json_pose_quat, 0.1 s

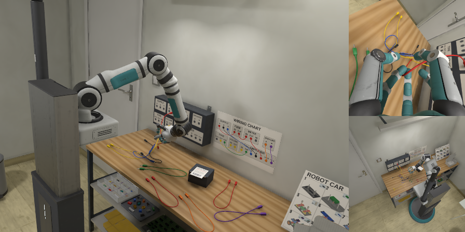R 577 28 955, 11 81 -57, 99 -17 -4, 40, tips 0 -38 147, 37 -12 147, 22 31 147, -2 7 145, -6 -5 145. Base. Camera -544 -1134 1688, 68 65 -34, 71 -70 9
{"arm": {"position": [0.577, 0.028, 0.955], "rotation": [0.312, -0.684, -0.565, -0.341], "gripper": 0.040, "thumb": [0.000, -0.038, 0.147], "index": [0.037, -0.012, 0.147], "middle": [0.022, 0.031, 0.147], "ring": [-0.002, 0.007, 0.145], "little": [-0.006, -0.005, 0.145]}, "base": [0.000, 0.000, 0.000]}

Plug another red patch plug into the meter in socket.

{"arm": {"position": [0.589, 0.006, 0.970], "rotation": [0.309, -0.689, -0.559, -0.343], "gripper": 0.038, "middle": [0.022, 0.030, 0.147], "ring": [-0.002, 0.003, 0.144], "little": [-0.005, -0.002, 0.144]}}
